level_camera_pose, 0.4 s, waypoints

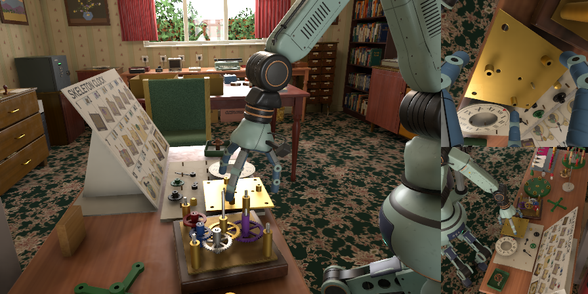R 43 311 637, -21 98 -2, -97 -21 -10, 135, tips 0 -76 147, 65 38 147, -65 38 147. Base. Camera 360, -1 33 94, 100 2 0
R511578409479598498403479490135t500500500i500500500m500500500 B500500500

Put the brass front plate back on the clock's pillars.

R511581409479598498403479490136
